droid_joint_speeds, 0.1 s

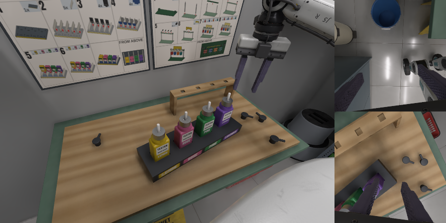R joints 130 82 -116 89 -84 104 55, 392 -528 204, 0 1 -100, -75 -66 0, 52. L joints 126 102 -122 143 -92 97 -137, 250 360 98, 0 0 -100, 0 -100 0, 128. Torso joints 391. Base. Head -32 42. Camera 141 -44 507, 63 -40 -67, -53 -85 0

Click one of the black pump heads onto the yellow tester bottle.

[-0.17, 0.15, -0.03, -0.10, -0.14, -0.21, -0.98, 0.59, 0.00, 0.01, 0.00, 0.00, 0.00, 0.00, -0.01, 0.00, 0.000, 0.000, 0.000, 0.00, 0.00, 0.00]
